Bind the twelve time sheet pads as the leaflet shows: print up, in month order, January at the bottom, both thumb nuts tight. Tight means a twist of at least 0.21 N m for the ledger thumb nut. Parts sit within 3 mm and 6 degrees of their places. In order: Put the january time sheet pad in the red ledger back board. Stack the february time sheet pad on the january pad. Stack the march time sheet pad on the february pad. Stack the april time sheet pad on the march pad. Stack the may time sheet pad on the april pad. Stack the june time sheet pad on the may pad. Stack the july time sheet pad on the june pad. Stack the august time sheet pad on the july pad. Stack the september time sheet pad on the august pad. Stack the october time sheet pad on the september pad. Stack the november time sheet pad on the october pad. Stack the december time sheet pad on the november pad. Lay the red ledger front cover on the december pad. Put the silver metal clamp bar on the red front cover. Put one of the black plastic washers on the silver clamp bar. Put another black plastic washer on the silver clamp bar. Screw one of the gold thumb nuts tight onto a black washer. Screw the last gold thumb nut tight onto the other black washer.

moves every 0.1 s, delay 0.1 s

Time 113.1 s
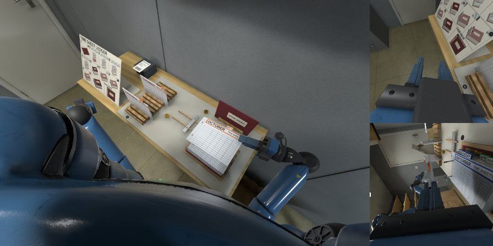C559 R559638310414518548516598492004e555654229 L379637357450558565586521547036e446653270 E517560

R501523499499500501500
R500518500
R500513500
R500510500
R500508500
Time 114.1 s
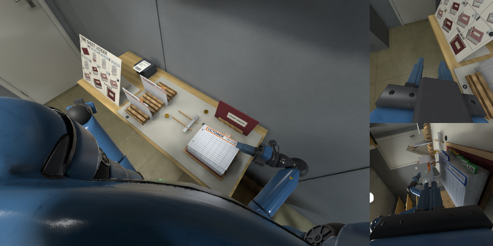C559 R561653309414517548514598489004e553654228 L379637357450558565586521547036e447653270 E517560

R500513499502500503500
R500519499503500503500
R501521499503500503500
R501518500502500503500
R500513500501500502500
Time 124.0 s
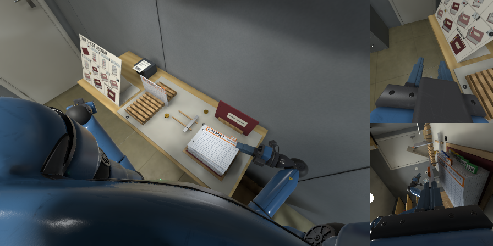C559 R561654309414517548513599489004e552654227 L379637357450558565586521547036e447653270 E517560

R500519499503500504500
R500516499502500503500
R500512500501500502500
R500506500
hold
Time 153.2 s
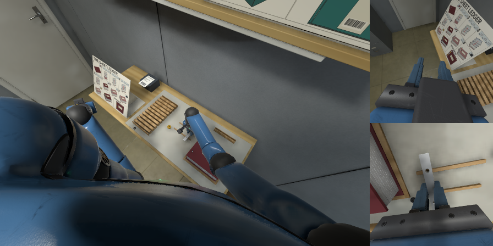C559 R511713355500600500423500564017e537635282 L379637357450558565586521547036e447653269 E517560

R503455490
R505458480
R509470465
R512484454
R513495452
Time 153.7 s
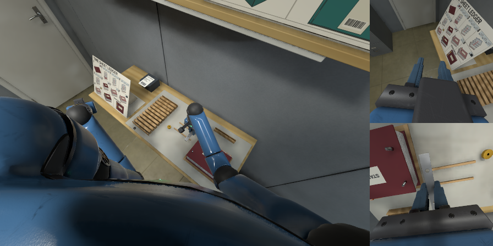C559 R514693343500600501423500564017e541643271 L379637357450558565586521547036e447653269 E517560

R512501456499500500500
R508503468
R505503480
R502502491
hold
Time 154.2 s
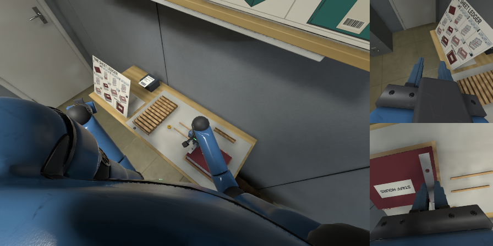C559 R519693326500600500423500564017e546650253 L379637357450558565586521547036e446653270 E517560

hold
hold
hold
hold
R500501500
R500503501
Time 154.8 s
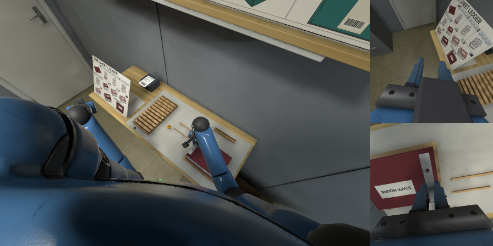C559 R519693326500600500423500564017e546650253 L379637357450558565586521547036e447653270 E517560

R500505501
R500505500
R501505499
R501505499
R500505500
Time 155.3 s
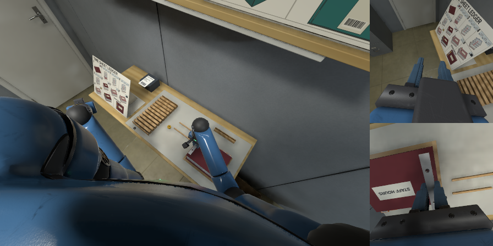C559 R519696326500600500423500564017e547650252 L379637357450558565586521547036e447653270 E517560

R500505500
R500504500
R500504500
R500505500
R500505500
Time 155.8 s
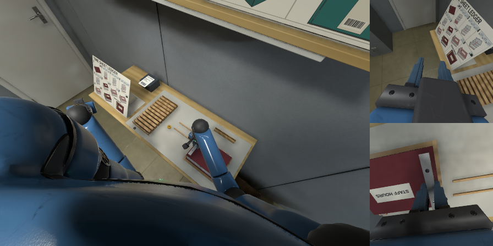C559 R519698326500600500423500564017e547651252 L379637357450558565586521547036e447653270 E517560

R500505499
R500505499
R500504500
R500503500
hold
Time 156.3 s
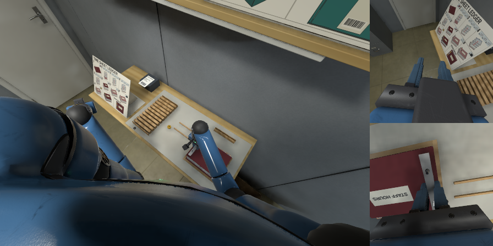C559 R519701326500600500423500564017e547651252 L379637357450558565586521547036e447653270 E517560

hold
hold
hold
R500501500
hold
R500500500
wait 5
R500500499500500500515
hold
hold
hold
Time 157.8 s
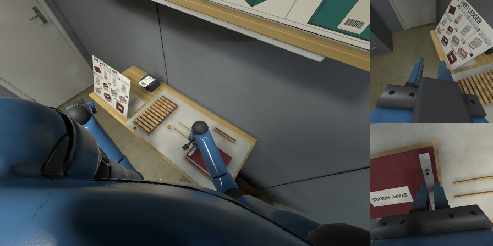C559 R519702326500600500423500564022e547651251 L379637357450558565586521547036e447653270 E517560

R500499500
R500492500
R500484500
R501477502500499500500
R502475506500498500500
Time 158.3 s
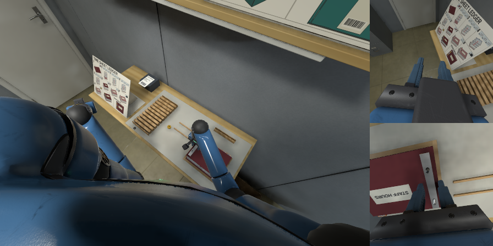C559 R519698326500600500423500564032e547651252 L379637357450558565586521547036e447653270 E517560

R506486516500495500500
R511500527500491500500
R515510537499487500500
R518515545500484500500
R517521543500484500500
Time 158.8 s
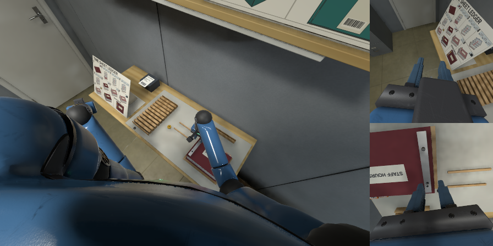C559 R523694337500600499415500553032e546647262 L379637357450558565586521547036e447653270 E517560

R514527536500486500500
R510532524501490500500
R505534513501494500500
R502527505
R501518501
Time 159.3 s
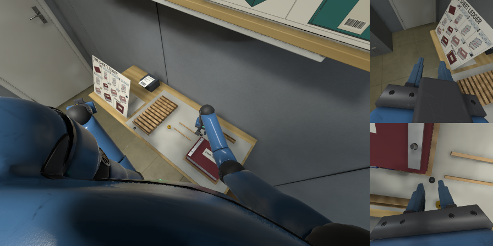C559 R530709353500600499405500532032e546640276 L379637357450558565586521547036e447653269 E517560

R500510500
R499503500501500500500
hold
hold
R500506500
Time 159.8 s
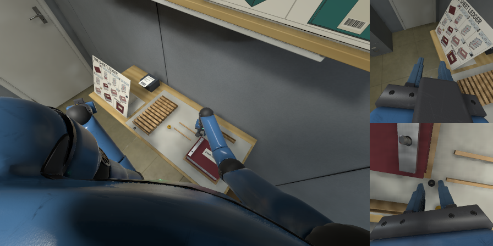C559 R530714354500600500405500532032e546640277 L379637357450558565586521547036e447653270 E517560

R500511500
R500512500
R500510500
R500506500
hold
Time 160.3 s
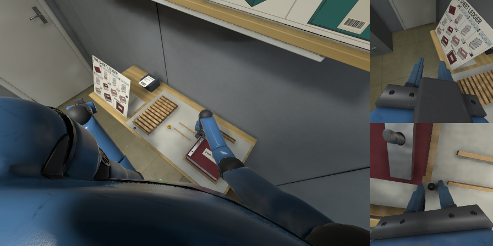C559 R530719354500600500405500532032e545639279 L379637357450558565586521547036e447653270 E517560

hold
R500500499500500500497
hold
hold
hold
R500500500500500500497
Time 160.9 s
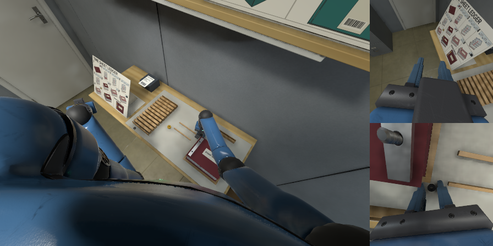C559 R530720354500600500405500532029e545639279 L379637357450558565586521547036e447653270 E517560

hold
R501500500500500500497
hold
R500500500500500500497
hold
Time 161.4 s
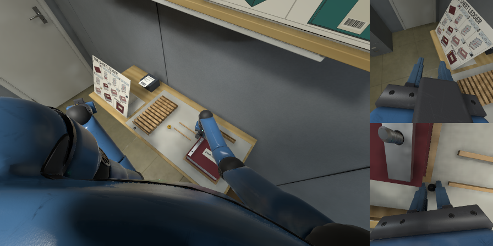C559 R530720354500600500405500532020e545639279 L379637357450558565586521547036e447653270 E517560

R500500500500500500497
hold
R500500500500500500497
hold
hold
R500500500500500500497
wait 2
R500491500
R500479500
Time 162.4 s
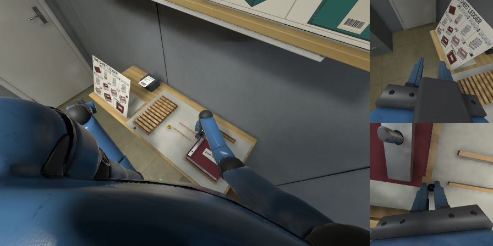C559 R530720354500600500405500532017e545639279 L379637357450558565586521547036e447653270 E517560

R500465499
R500455496
R497452487500498500500
R493456474499497500500
R490472463499496500500
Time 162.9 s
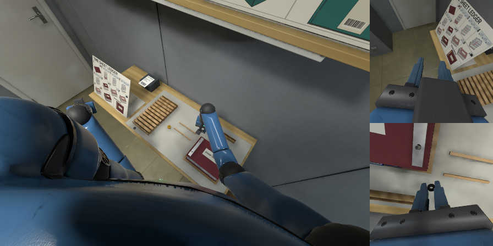C559 R530700351500600501405500531017e546642273 L379637357450558565586521547036e447653270 E517560

R489489457499495500500
R492498464499495500500
R495501477499497500500
R497502490
hold
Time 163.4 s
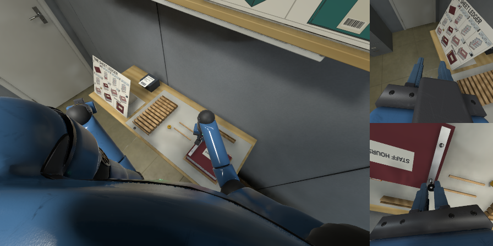C559 R525693334500600500403500524017e547649259 L379637357450558565586521547036e447653270 E517560

hold
hold
hold
hold
R500501499
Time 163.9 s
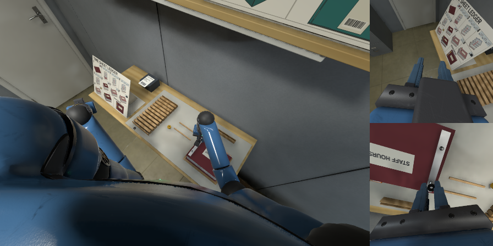C559 R525693333500600499403500524017e547649258 L379637357450558565586521547036e447653270 E517560

R500503500
R500505500
R500505500
R500505500
R501505500
